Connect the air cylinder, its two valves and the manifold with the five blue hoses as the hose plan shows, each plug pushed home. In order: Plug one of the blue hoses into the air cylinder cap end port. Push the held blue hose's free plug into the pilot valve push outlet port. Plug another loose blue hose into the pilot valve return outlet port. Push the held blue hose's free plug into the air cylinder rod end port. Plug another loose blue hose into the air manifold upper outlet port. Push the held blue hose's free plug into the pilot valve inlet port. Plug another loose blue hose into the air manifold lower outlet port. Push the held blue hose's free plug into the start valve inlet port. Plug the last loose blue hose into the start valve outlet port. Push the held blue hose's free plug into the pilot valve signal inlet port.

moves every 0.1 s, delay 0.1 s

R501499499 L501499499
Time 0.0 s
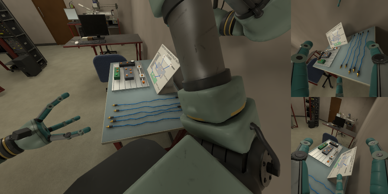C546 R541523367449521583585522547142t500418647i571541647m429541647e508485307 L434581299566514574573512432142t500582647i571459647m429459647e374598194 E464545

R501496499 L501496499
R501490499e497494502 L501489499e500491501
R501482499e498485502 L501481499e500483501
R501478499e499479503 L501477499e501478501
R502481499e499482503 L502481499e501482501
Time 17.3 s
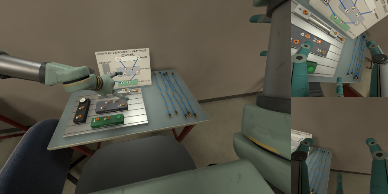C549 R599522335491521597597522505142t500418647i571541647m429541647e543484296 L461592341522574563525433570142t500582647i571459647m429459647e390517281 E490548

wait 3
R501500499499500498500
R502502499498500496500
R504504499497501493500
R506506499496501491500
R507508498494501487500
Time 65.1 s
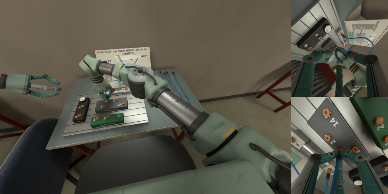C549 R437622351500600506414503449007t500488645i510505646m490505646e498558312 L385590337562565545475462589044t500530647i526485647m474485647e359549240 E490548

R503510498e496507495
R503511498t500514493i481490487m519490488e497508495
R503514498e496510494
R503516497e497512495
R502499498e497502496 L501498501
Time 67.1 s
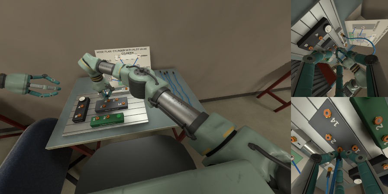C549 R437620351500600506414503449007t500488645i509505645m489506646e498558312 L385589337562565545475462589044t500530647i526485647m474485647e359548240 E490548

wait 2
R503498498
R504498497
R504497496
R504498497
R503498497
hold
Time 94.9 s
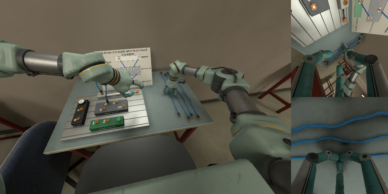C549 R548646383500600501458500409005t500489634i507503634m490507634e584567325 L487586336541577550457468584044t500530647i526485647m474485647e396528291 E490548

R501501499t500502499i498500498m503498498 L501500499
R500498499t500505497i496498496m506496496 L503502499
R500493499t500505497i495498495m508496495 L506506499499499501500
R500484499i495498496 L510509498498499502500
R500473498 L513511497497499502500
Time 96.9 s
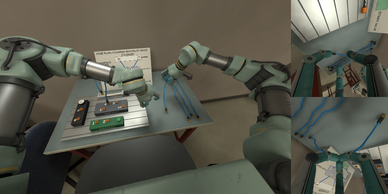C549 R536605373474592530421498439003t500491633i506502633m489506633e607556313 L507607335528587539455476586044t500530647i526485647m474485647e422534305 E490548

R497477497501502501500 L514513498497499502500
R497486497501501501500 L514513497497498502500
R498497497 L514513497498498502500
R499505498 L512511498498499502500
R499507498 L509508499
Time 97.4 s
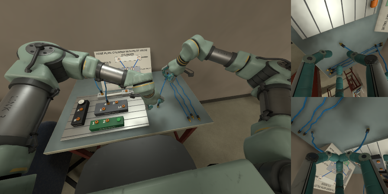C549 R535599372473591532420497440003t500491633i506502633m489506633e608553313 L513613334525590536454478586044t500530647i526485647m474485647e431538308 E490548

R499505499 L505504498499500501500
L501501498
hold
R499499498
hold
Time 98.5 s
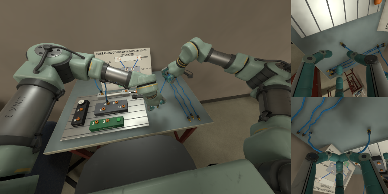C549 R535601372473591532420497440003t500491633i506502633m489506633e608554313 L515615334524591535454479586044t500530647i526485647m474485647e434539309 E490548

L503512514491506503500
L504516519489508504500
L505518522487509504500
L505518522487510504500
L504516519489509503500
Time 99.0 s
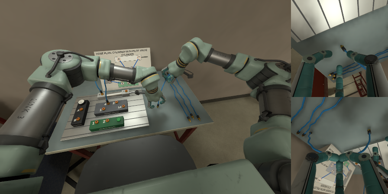C549 R535601372473591532420497440003t500491633i506502633m489506633e608554313 L517622341521596519464490593044t500530647i526485647m474485647e438544310 E490548

L503512514492507502500
L502507507495504501500
hold
hold
L499498499
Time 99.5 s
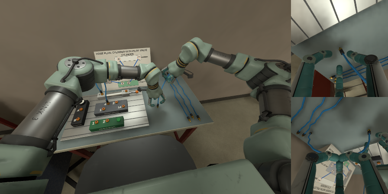C549 R535601372473591532420497440003t500491633i506502633m489506633e607554312 L518626345520598507472499596044t500530647i526485647m474485647e445550311 E490548

hold
hold
L501504500t500498500i499500500m502501500
L503511502501500498500t500494498i493504498m507504498
L506520503501500497500t500496500i497501500m503502500
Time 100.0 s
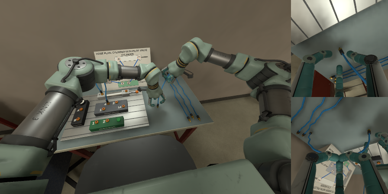C549 R535601372473591532420497440003t500491633i506502633m489506633e608554313 L518627346520598507472499596043t500529647i526485647m475485647e445550311 E490548

L507525505501500496500t500496499i495502499m505503499
L507524505501500496500t500491497i489506496m511506496
L506520504501500497500t500501501i500500501m499500501
L503511502
L501504500t500505502
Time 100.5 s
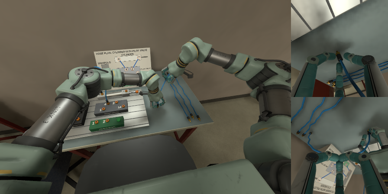C549 R535601372473591532420497440003t500491633i506502633m489506633e608554312 L521637348525597508472499596027t500523646i518489645m482490645e447558311 E490548

hold
Lt500495500i496502500m504502500
L499499498t500494500
Lt500494500i495503500m505503500
Lt500494500i496503500m505503500
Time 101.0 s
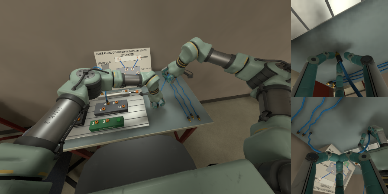C549 R535601372473591532420497440003t500491633i506502633m489506633e608554312 L521638348525596509472499596026t500521647i518489647m482490647e447560311 E490548

Lt500494500i496503500m505503500
Lt500494500i495503500m505503500
Lt500494500i495503500m505503500
Lt500494500i495503500m505503500
Lt500498499i498501499m503501499
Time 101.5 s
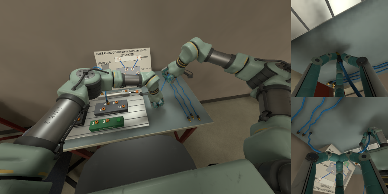C549 R535601372473591532420497440003t500491633i506502633m489506633e608554312 L521638348525596509472499596012t500513647i513492647m488493648e447560311 E490548

Lt500493496i490506494m510506494
Lt500487492i483510488m517510488
Lt500484490i479512485m520512485
Lt500489494i485508491m513508491
hold
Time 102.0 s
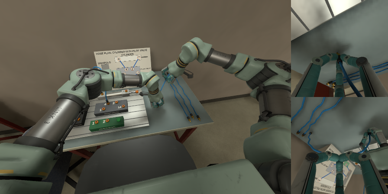C549 R535601372473591532420497440003t500491633i506502633m489506633e608554312 L521638348525596508472499596008t500511646i512494646m490494646e447560311 E490548

Li486507492m512508493
hold
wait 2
L500498498
hold
hold
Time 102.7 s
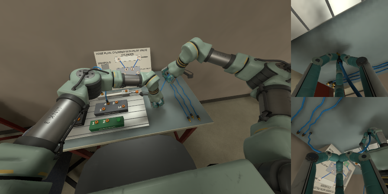C549 R535601372473591532420497440003t500491633i506502633m489506633e608554312 L521638348525596508472499596009t500511646i512493646m490494646e447560311 E490548

Rt500501501i497500500m504498499 L499498499
Rt500488509i512508511m490505510
Rt500462517i538523518m466520517
Rt500436513i552531514m455526514
Rt500451506i546527505m457525504
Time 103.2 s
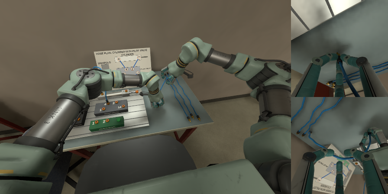C549 R535601372473591532420497440053t500465648i529516649m469518648e608554312 L521637348525596509472499596008t500511646i512493646m490494646e447560311 E490548

Rt500466496i531518496m472516497
Rt500485496i517510495m482510495
hold
hold
R502495499t500502500i499499499m501499499 L499489498
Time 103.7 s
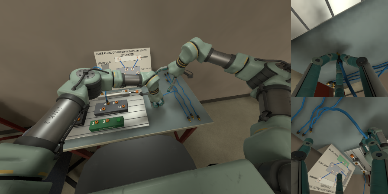C549 R535601372473591532420497440142t500418647i570541647m431540647e608554312 L521637348525596509472499596009t500511646i512493646m489494646e447560311 E490548

R506492500500499500500t500515500i491495500m510495500 L499478498
R512491502501495499500t500514500i490494500m511494500 L498464498501502500500
R516493504502489499500t500510499i490494500m510494500 L497455497501504501500
R518497507504484498500t500505500i491495500m510494500 L494451495501509502500
R519500510505481497500t500504500i490495500m510494500 L492452493501513503500
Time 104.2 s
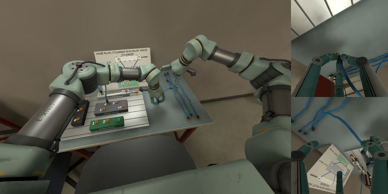C549 R539599374471591531425498434118t500433647i558534647m443533647e609553311 L521626348525597509474498597009t500511646i512493646m489494646e446553311 E490548

R519502511505479497500t500505500i490494500m510494500 L490454491501516503500
R518503511505478497500t500506500i491494500m510494500 L489456490501517503500
R519503510506478497500t500507500i490494500m511494500 L488457490502517503500i486507492m513509492
R518503510506479497500t500508500i490494500m511494500 L488457490502517503500
R519502510506479497500t500509500i490494500m510494500 L489458489502517504500
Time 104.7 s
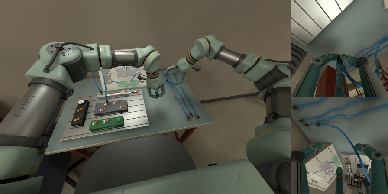C549 R547600379465590528449507414088t500443647i544525647m459524647e612554308 L517607345522597505498495600009t500511646i511493646m489494646e443539309 E490548

R518502510506478497500t500509500i490494500m510494500 L489458490501517504500
R518502510506478497500t500508500i489494500m510494500 L489458490501517504500
R518503511506478497500t500511500i490494500m505497500 L488457490501517503500
R518503511505479497500t500512500i495497500m505497500 L488457490502518503500
R518502511506478497500t500512500i496498500 L489457490502517503500
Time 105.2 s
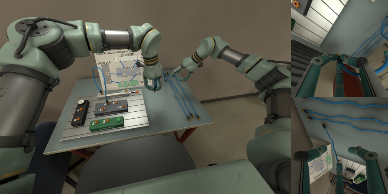C549 R554602383461589524476515404059t500455647i530517647m471517647e613555308 L513591341518598503521494598008t500511646i511493646m489494646e440526306 E490548

R518502510506478497500t500502499i496498499m503498499 L491459491502514503500
R518502510506478497500t500504499i492495498m507496498 L493462493501510502500
R516504510506479497500t500501500i499499500m501500500 L495468495500507501500
R512505509506479496500t500506499i497498499m503498499 L497473497500504501500
R503508506506478496500t500502500i503502501m497502501 L498476498
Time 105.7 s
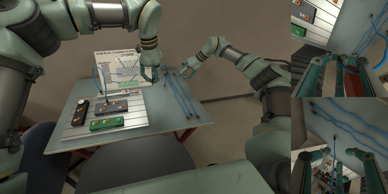C549 R563604389458589517511524404042t500466646i523513646m477514646e610555311 L509574338514599501540493591008t500511646i511493646m489494646e439515301 E490548

R494511502506478496500i500500499m501500500 L499477498
R487514500505478497500t500501501i503502501m497502501 L499477498
R485516499505478497500 L499479498
R484516499505478497500
R484516499506479497500 L499495499
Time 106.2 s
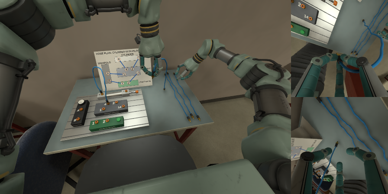C549 R560610390457590510543530415044t500469647i525515647m474515646e604556315 L509564338514599501541493591008t500511646i511493646m489494646e441510299 E490548

R485513499505482497500 L499502498i487509492
R488510499504486498500 L499505498
R492505498502491499500 L499504498
hold
hold
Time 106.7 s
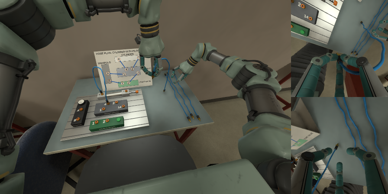C549 R555616390458591506562533428044t500470647i526515647m474515647e599558318 L509566338514599501541493591008t500511646i511494646m489494646e441510299 E490548

hold
hold
hold
hold
hold
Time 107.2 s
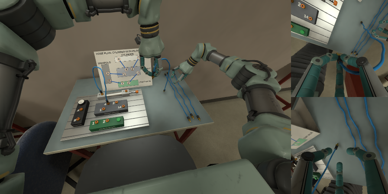C549 R555616390458591506562533429044t500470647i526515647m474515647e599558318 L509566338514599501541493591008t500511646i511494646m489494646e441510299 E490548

hold
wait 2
R494505495504500497500
R488513491507500495500
R480522485512499492500
R475526482515499491500
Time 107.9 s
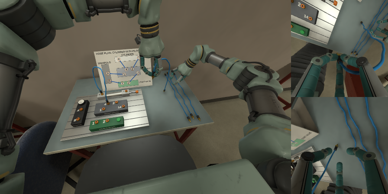C549 R553619389462592510563534430044t500470647i526515647m474515647e601559317 L509566338514599501541493591008t500511646i511494646m489495646e441510299 E490548

R475525482515498491500 Li488508493
R478521484512498493500
R486512490508499496500
hold
hold
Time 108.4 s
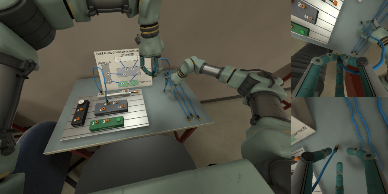C549 R545628383471592526568539438044t500470647i526515647m474515647e606564313 L509566338514599501541493591008t500511646i511494646m489495646e441510299 E490548

R499499498
hold
hold
hold
hold
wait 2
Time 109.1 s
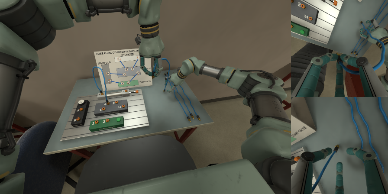C549 R545628383471592527568539438044t500470647i526515647m474515647e606564313 L509566338514599501541493591008t500511646i511494646m489495646e441510299 E490548

R496503500t500504500i497498500m503498500
R492509502500500499500t500503499i496498499m503498499
R487517503t500508497i489494496m510494496
R484521504t500502499i498499499m502499499
R485520504t500506498i493496497m507496497
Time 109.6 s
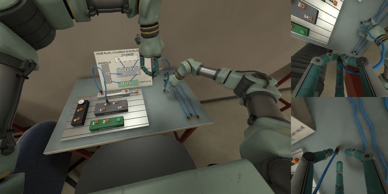C549 R542633384472592526569539438030t500476645i519511645m480512644e604566314 L509566338514599501541493591008t500511646i511494646m489495646e441510299 E490548

R487516504t500498502i504502502m497501502
R492509502t500502500i496498499m503498500
R496503500500500500500t500497501i505503502m496502502
Rt500498501
Rt500502501i500500502m501500502
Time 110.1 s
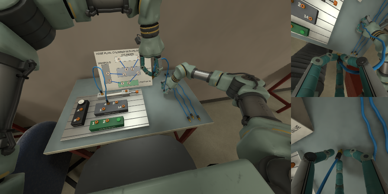C549 R538638386472592526569539438030t500476646i519511645m480511645e599570317 L509566338514599501541493591008t500511646i511494646m489495646e441510299 E490548

hold
Rt500505500i496498500m504498500
Rt500505500i495497500m505497500
Rt500505500i495497500m505497500
Rt500505500i496497500m504497500
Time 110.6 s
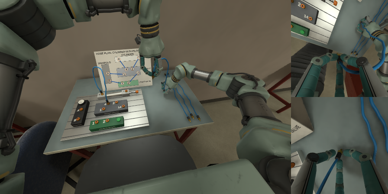C549 R538638386472592526569539438022t500481647i517510647m483510647e599570317 L509566338514599501541493591008t500511646i511494646m489495646e441510299 E490548

Rt500505500i495497500m505497500
Rt500505500i495497500m505497500
Rt500503500i495497500m505497500
Rt500499499i495497499m500500499
Rt500505498i495497497m507496496 Lt500488493i489508493m514507492
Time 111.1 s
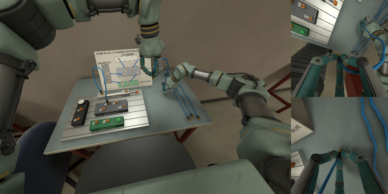C549 R538638386472592526569539438011t500486647i511506648m488507648e599570317 L509566338514599501541493591008t500511646i511494646m489495646e441510299 E490548

Rt500512494i488493492m514492491
Rt500514494i486493491m516491491
Rt500512494m515490491
Ri487493492
hold
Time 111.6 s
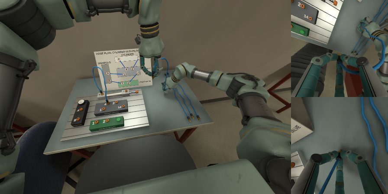C549 R538638386472592526569539438008t500487646i509505646m489507647e599570317 L509566338514599501541493591008t500511646i511494646m489494646e441510299 E490548

hold
hold
hold
R496487498498503500500 L490503495501498498500
R491474497496506500500 L481508492501496497500
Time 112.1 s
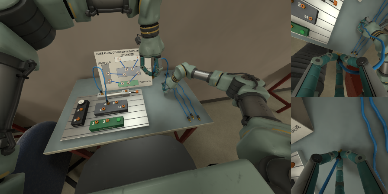C549 R538638386472592526569538438008t500487646i509505646m489507647e599570317 L509566338514599501541493591008t500511646i511494646m489494646e441510299 E490548

R485457496494510501500 L468513488502494495500
R479446495492512502500 L459517485502492494500
R473442493491514502500e481468513 L454520483502491493500
R466445491490515502500e475467515 L454521482502490493500
R456457489490515502500 L454521482502490493500t500489495i487507493m513509492
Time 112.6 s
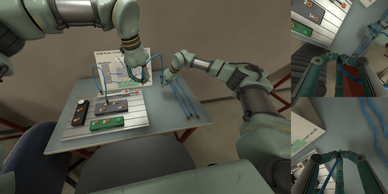C549 R531620384473594521557533424008t500487646i509505646m489507647e596561320 L495573333521598506530488594008t500511646i512494646m490494646e422514297 E490548

R448470487490515502500 L454521482503490493500e443520481
R441480486491514503500m514489491 L454520482503490493500e444519477
R438487485491512502500 L454521482502491493500
R437492484492512502500 L454521481502491493500
R436493484492512502500 L454521482502491494500
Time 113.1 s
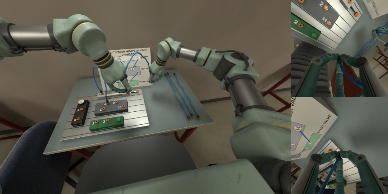C549 R508609378474596512538522410008t500487646i509505646m489507647e581552326 L476582326530594514515481597008t500511646i511494646m489494646e397521288 E490548

R436494484493512502500 L454521482502490494500
R436494484493512502500 L454520483502490494500
R437494484493512502500 L453517483502490493500
R438495485492511503500 L452513484503490493500
R443499489493510503500 L450508486503491494500
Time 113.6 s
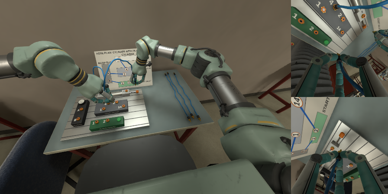C549 R481607372473596506521512403008t500487646i509505646m489507647e559552330 L456590319537590522498477597008t500511646i511494646m489494646e376532273 E490548

R451506494494509502500 L450504487502491494500
R467514502496506501500 L450503489502493495500e472518448
R482520509m513488491 L452504490501495497500e477514451
R494520512 L458505491
R499518510 L468505493500499500500
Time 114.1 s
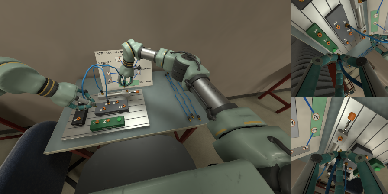C549 R464612372472596502511505401008t500487646i509505646m489507647e540554330 L435593315541587529486475596008t500511646i511493646m489494646e363541250 E490548

R501510506 L481503496
hold
hold
hold
hold
R501498498500501500500
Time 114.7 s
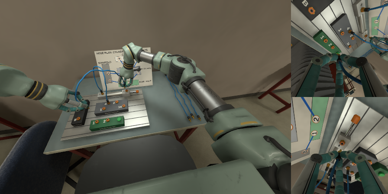C549 R464615374471596502511506401008t500487646i509505646m489506647e536557329 L428594314541587529485475596008t500511646i511493646m489494646e360543242 E490548

hold
L503499499
hold
hold
hold
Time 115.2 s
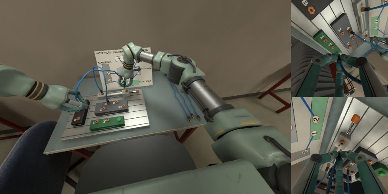C549 R464615374472596502511505401008t500487646i509505646m489506647e536557329 L428595314540587529485475596008t500511646i511493646m489494646e360543242 E490548

hold
R502499499
R503501500
R505502501t499512494i489493493m514488491
R506503501
R506503501501500501500
R506504501
